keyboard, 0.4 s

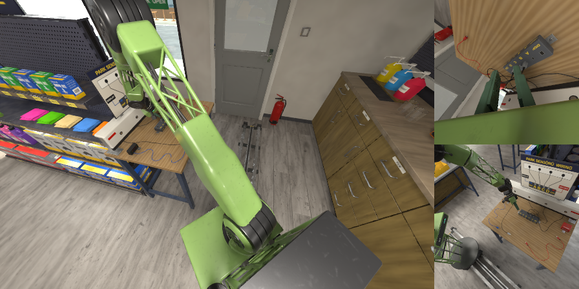R -397 644 838, 20 84 50, -74 47 -49, 27. Base. Camera 1652, 0 76 65, 100 0 0

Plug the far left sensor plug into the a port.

> d29 s8 k3 q14 l9
